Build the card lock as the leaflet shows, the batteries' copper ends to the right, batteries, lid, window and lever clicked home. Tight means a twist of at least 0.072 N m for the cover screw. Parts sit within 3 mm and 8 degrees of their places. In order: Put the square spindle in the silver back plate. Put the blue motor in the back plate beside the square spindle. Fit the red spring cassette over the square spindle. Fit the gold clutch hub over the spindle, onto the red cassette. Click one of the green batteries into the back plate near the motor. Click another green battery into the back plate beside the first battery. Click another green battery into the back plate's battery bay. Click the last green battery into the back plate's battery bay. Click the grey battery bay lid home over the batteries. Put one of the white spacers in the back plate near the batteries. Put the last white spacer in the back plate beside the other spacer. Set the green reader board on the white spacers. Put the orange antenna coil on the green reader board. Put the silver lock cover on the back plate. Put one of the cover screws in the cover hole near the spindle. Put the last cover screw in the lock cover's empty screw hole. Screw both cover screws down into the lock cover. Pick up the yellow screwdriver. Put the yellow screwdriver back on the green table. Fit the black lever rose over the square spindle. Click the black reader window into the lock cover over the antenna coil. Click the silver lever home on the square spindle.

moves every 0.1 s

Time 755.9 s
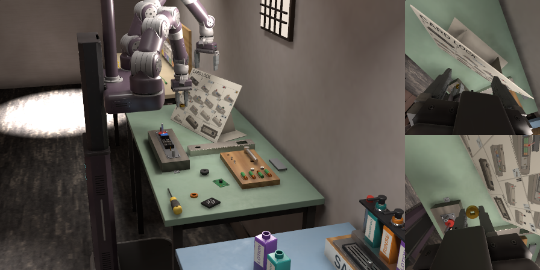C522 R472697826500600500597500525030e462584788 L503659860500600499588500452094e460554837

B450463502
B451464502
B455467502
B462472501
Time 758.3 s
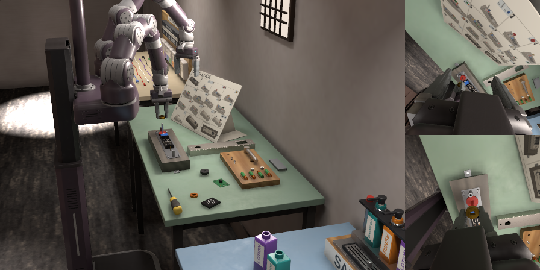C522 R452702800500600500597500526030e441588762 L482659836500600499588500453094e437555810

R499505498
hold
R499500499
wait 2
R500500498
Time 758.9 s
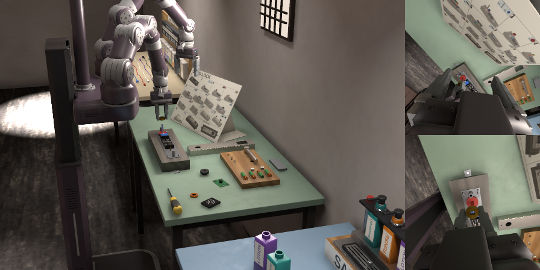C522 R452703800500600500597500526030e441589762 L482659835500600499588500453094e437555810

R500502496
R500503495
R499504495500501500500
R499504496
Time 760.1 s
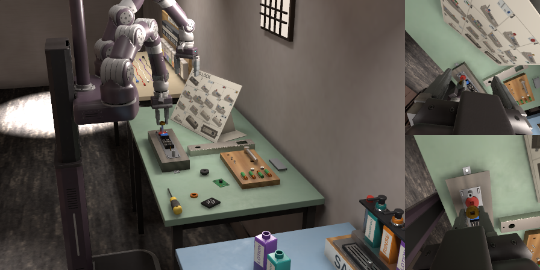C522 R452709798500600500597500525030e442592763 L482659835500600499588500453094e437555810

hold
R499500499
hold
R499499499
R500503499
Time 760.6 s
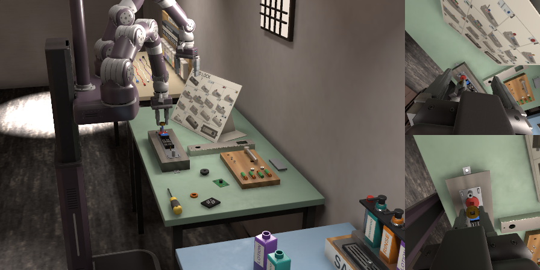C522 R452709798500600500597500525030e442593763 L482659835500600499588500453094e437555810

R500512498
R500519498
R499520498
R499516499
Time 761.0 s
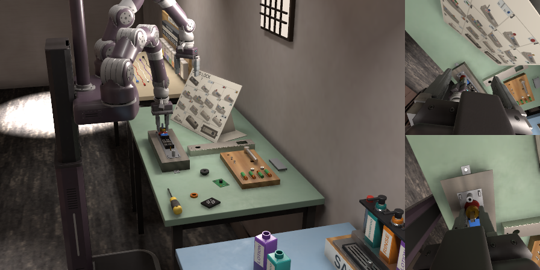C522 R452716798500600500597500525030e442599765 L482659835500600499588500453094e437555810

R499511498
R499506499
hold
hold
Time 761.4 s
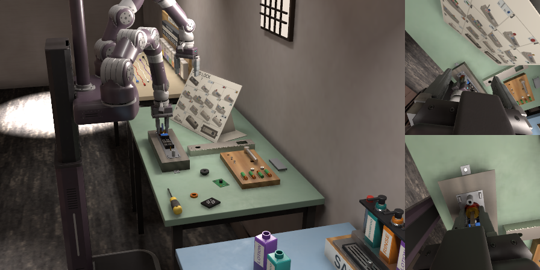C522 R452720798500600500597500525030e442602766 L482659835500600499588500453094e437555810

R500499498
hold
R499499499500500500510
R499499499500500500508
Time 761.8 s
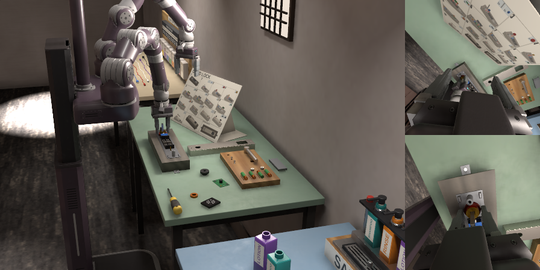C522 R452720798500600500597500525039e442602766 L482659835500600499588500453094e437555810

hold
hold
R499493499
R499482499
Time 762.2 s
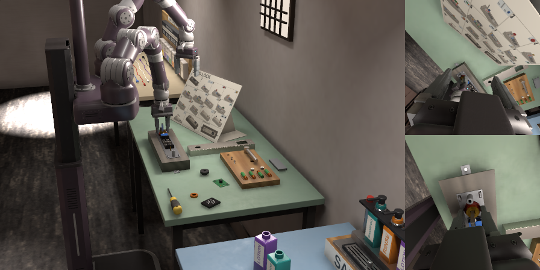C522 R452718798500600500597500525038e442601766 L482659836500600499588500453094e437555810

R503470495
R509462489
R519467477
R532482462
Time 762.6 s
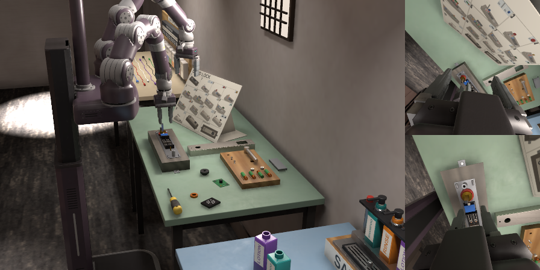C522 R458705792500600500597500525038e444589760 L481659835500600499588500453094e437555810

R541495452500500500489
R544502448
R544504448
R544504448
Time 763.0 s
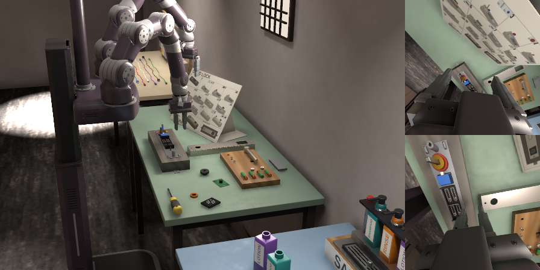C522 R476706771499600501597500525027e458585749 L482659835500600499588500453094e437555810

R544504448499500499500
R544504448
R544504448
R543504447
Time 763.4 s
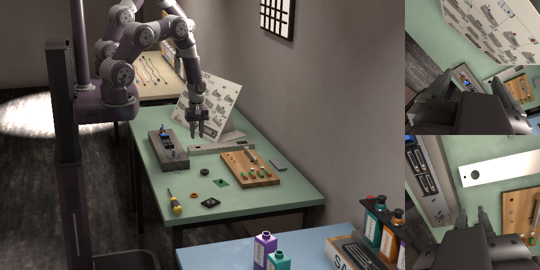C522 R493707753499600501597500525027e473585736 L482659835500600499588500453094e437555810

R543505447
R544504448
R544504448
R544504448498500499500
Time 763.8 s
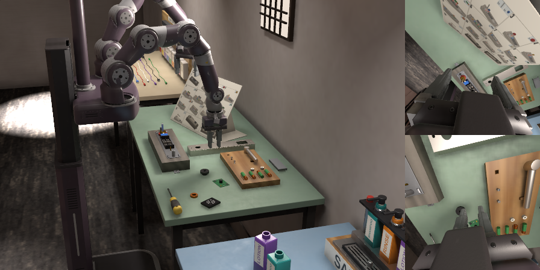C522 R514709729499600501597501525027e484589720 L482659835500600499588500453094e437555810

R544505448
R544505448
R542506450
R538509453
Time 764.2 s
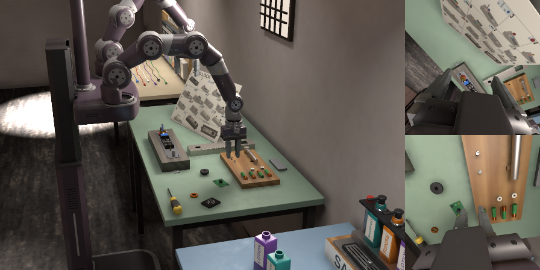C522 R532712709499600501597501525027e493596705 L482659835500600499588500453094e437555810

R530512462
R520514475
R510511487
R504505495
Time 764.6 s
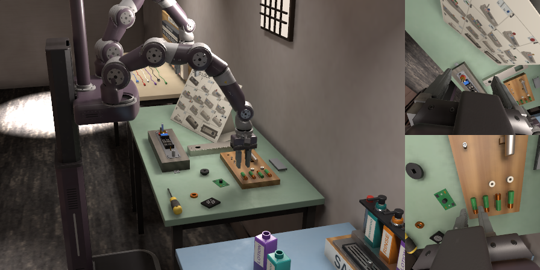C522 R540717700499600500597501525027e497605698 L482659835500600500588500453094e437555810

hold
hold
hold
hold
R501507498
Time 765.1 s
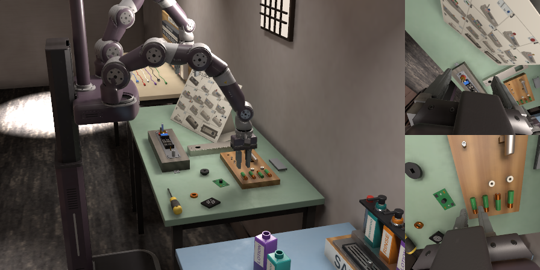C522 R540717700500600500597500525027e497605698 L482659835500600500588500453094e437555810

R503514497
R502519497
R501519498
R500516499
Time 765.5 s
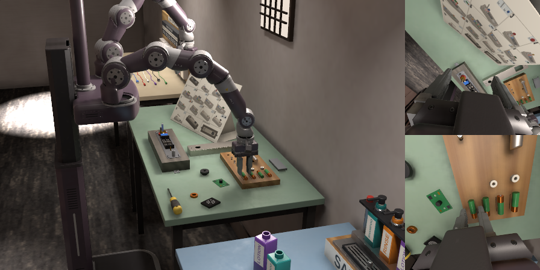C522 R541725699500600500597500525027e498613697 L482659835500600500588500453094e437555810

R499510500
R499504500
hold
hold
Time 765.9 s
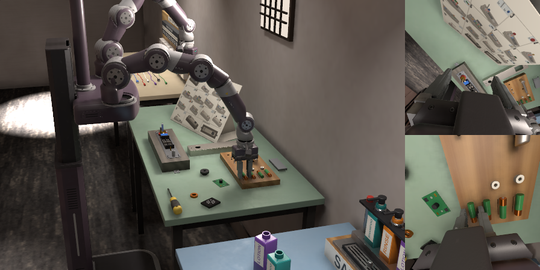C522 R541728699500600500597500525027e498616697 L482659835500600500588500453094e437555810

R499499500500500500473
hold
hold
hold
R498497500
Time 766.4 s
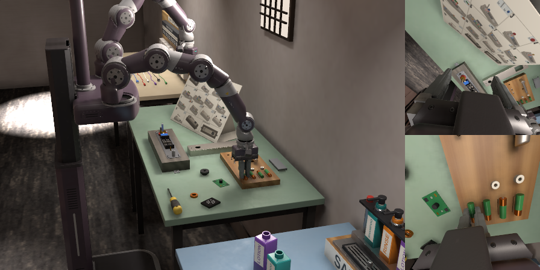C522 R541728699500600500597500525014e498616697 L482659835500600500588500453094e437555810

R496489502
R492480507
R479478521
R465482534
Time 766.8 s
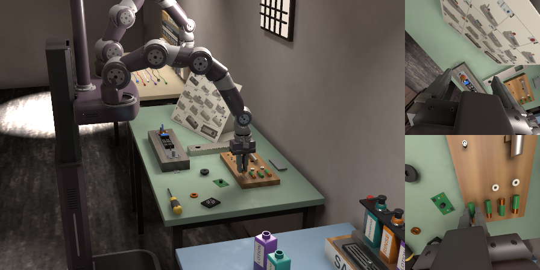C522 R539722701500600500597500525014e497607700 L482659835500600500588500453094e437555810

R456487542
R453490546
R452493547
R452494547501500501500
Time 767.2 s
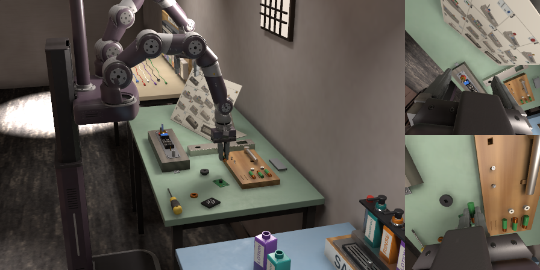C522 R521717719501600499597500525014e490597714 L482659835500600499588500453094e437555810

R451494547 L499499499
R451493547
R451494547
R451494547
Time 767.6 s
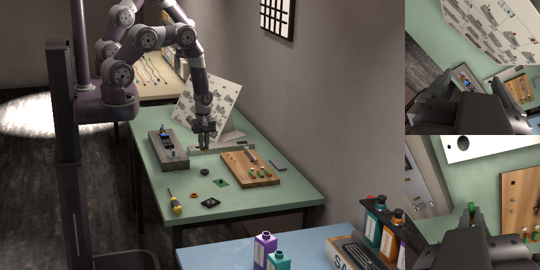C522 R498715741501600499597500525014e479591730 L482659835500600500588500453094e437555810

R451494547
R451494547
R451494547
R451495546
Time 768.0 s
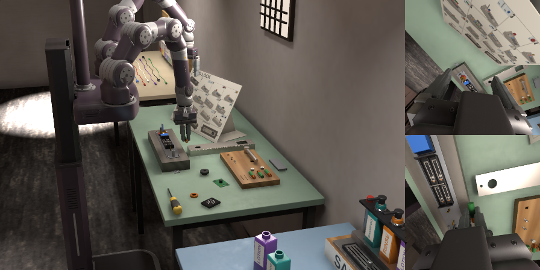C522 R478712760501600499597499525014e464588745 L482659835500600499588500453094e437555810

R454497544
R458501539
R470506528
R483510515
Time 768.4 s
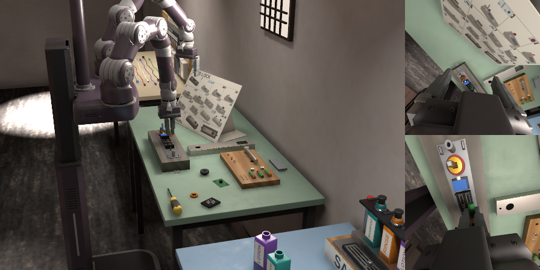C522 R461713776501600499597500525014e451590755 L481659836500600499588500453094e437555810

R493508506
hold
R499499500501500500500
hold
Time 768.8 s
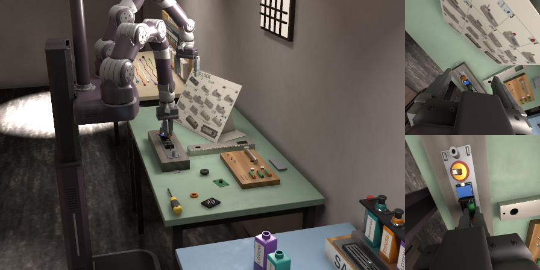C522 R460715778500600499597500525014e450592757 L482659835500600499588500453094e437555810

hold
R499500499
R499502499
R499504499
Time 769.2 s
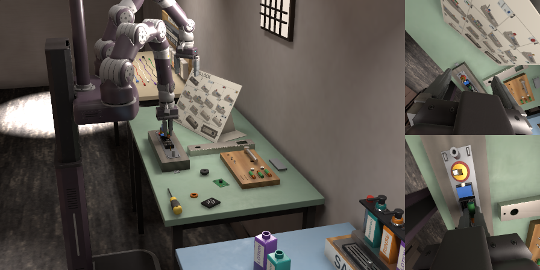C522 R460715778500600500597500525014e450592757 L482659835500600499588500453094e437555810

R499504499
R499503499
R500502498
R500502498
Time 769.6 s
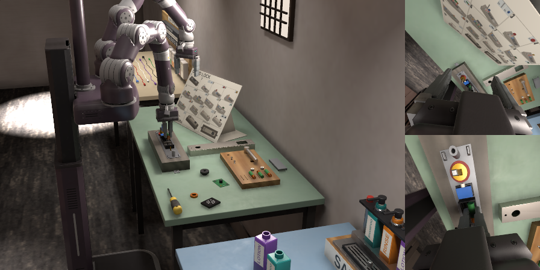C522 R460717778500600500597500525014e450594757 L482659835500600499588500453094e437555810

R499503499
R499503499
R500503499
R500504499
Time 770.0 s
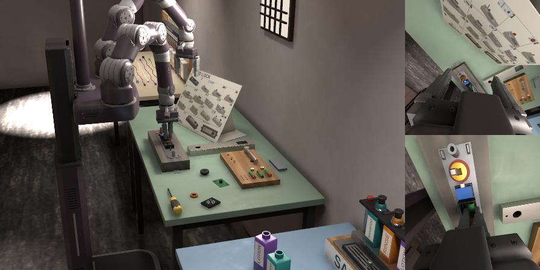C522 R460719778500600500597500525014e450595758 L482659835500600499588500453094e437555810

hold
R499500499
hold
hold
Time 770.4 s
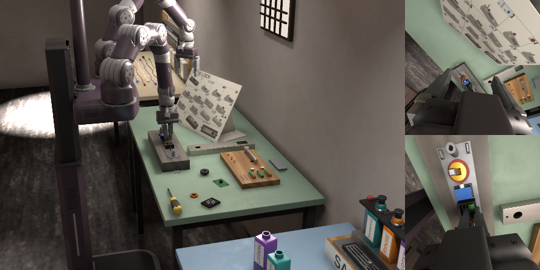C522 R460719778500600500597500525014e451596758 L482659835500600499588500453094e437555810

R499499499500500500510
R499499499500500500506
hold
hold
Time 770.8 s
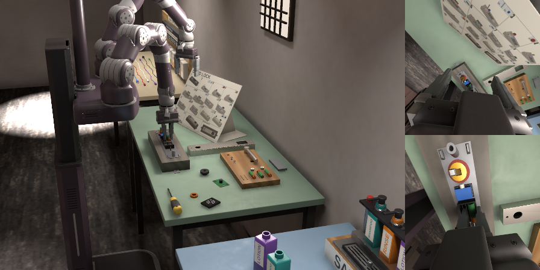C522 R460719778500600500597500525020e450596758 L482659835500600499588500453094e437555810

R499496499
R499490499
R502489500
R506492501
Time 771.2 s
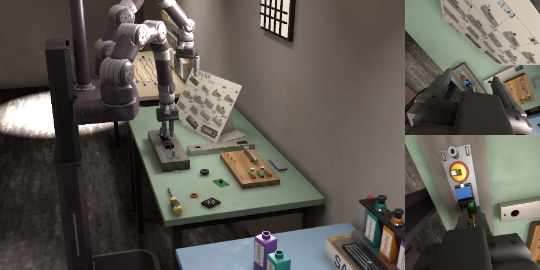C522 R460716778500600500597500525020e450594757 L482659835500600499588500453094e437555810

R508497500
R508501500
R505504500
R502504500
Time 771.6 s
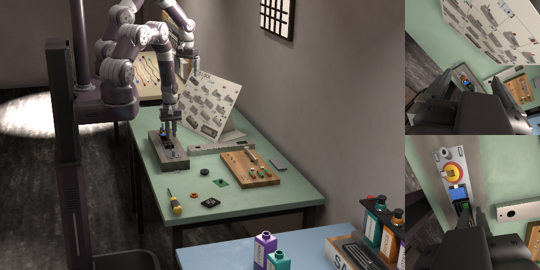C522 R463717779500600500597500525020e452594757 L482659835500600499588500453094e437555810

R500504500
R499505499
R499506499
R499507499
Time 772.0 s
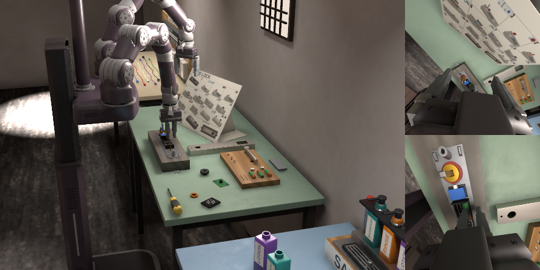C522 R463718779500600500597500525020e453596757 L481659835500600499588500453094e437555810

R500507499
hold
R499504499
hold
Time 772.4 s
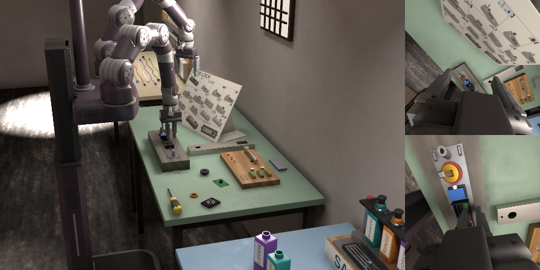C522 R463719779500600499597501525020e453596757 L481659835500600499588500453094e437555810

hold
R501494498
R506484494
R520481481
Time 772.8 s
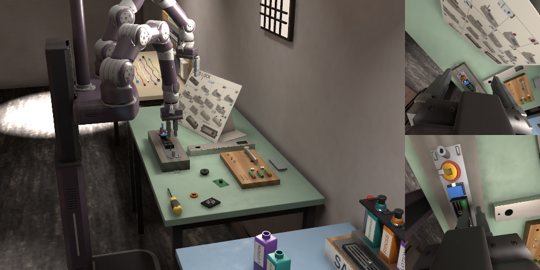C522 R465715777500600500597500525020e453594756 L482659836500600499588500453094e437555810

R535486466500500500508
R545493457
R549497455
R549499454500500499500
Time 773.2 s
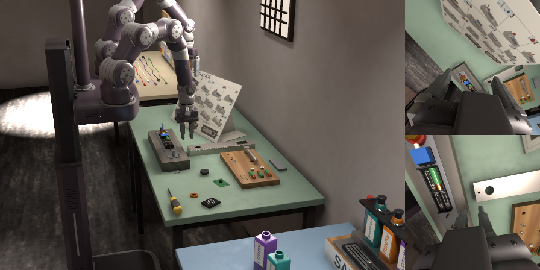C522 R485712760499600500597501525028e466590745 L482659835500600499588500453094e437555810

R549499454
R549499453
R549499453
R550500453
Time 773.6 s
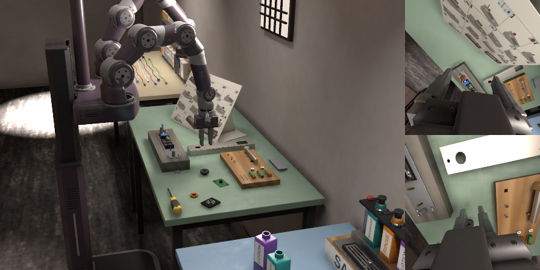C522 R503712744499600501597501525028e480591729 L482659835500600499588500453094e437555810

R550500453
R550500454
R550499454
R549499454
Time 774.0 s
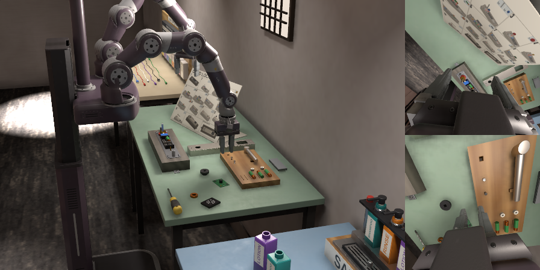C522 R527712723499600501597501525028e490596715 L482659835500600499588500453094e437555810

R548500454499500499500
R546503457
R541507462
R529510472
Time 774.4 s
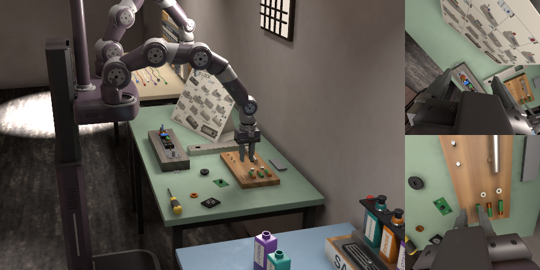C522 R545714707499600501597501525028e497606703 L482659835500600500588500453094e437555810

R517512483
R508507492
R502502498499500499500
hold
